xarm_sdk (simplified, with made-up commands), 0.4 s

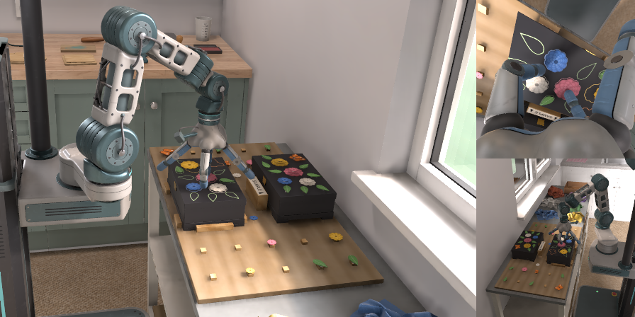R 375 -35 123, -1 -2 -100, 30 95 -2, 59, tips 0 -39 158, 124 0 138, 0 39 157, -124 0 138. Base. Camera 45 -1431 837, 26 87 -42, 96 -26 7
arm.set_servo_cartesian([374.8, -35.5, 122.7, -178.6, -0.3, 162.2])
arm.set_gripper_position(311)
arm.move_thumb(0.0, -38.9, 157.6)
arm.move_index(123.9, 0.0, 138.3)
arm.move_middle(0.0, 38.8, 157.5)
arm.move_ring(-124.2, 0.0, 138.0)
base.move(0.0, 0.0, 0.0)

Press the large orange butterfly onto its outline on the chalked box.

arm.set_servo_cartesian([366.1, 33.6, 139.9, -178.4, 0.5, 147.4])
arm.set_gripper_position(230)
arm.move_thumb(0.0, -30.4, 157.6)
arm.move_index(124.5, 0.0, 138.3)
arm.move_middle(0.0, 30.0, 157.8)
arm.move_ring(-124.4, 0.0, 138.1)
